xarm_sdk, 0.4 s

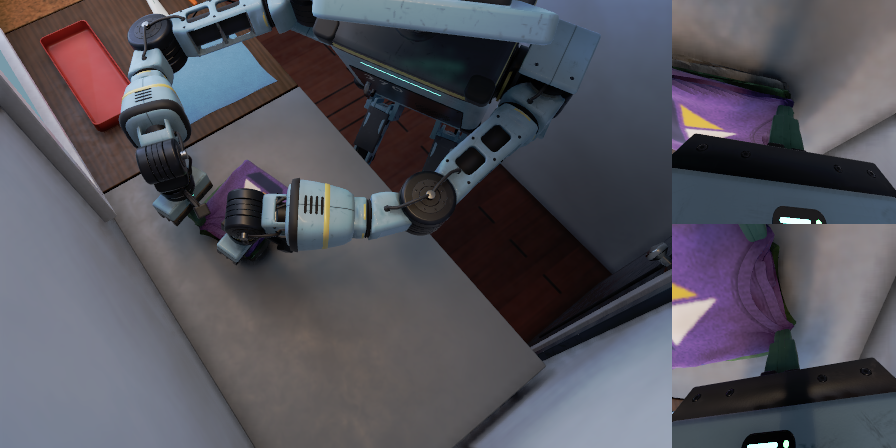R 538 -274 839, 1 13 -99, 99 -10 0, 0. L 549 -154 841, -2 -19 -98, 99 -10 0, 0. Base. Camera 833 185 1827, -39 -18 -90, -47 88 2
right.set_servo_cartesian([538.3, -273.9, 839.3, -179.8, -7.3, 84.2])
right.set_gripper_position(0)
left.set_servo_cartesian([549.3, -154.1, 840.6, 180.0, 11.3, 84.3])
left.set_gripper_position(0)
base.move(0.0, 0.0, 0.0)

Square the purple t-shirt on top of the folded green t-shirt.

right.set_servo_cartesian([539.1, -274.2, 851.1, -179.9, -7.3, 84.1])
left.set_servo_cartesian([550.1, -154.2, 850.5, 179.9, 11.3, 84.3])
left.set_gripper_position(2)
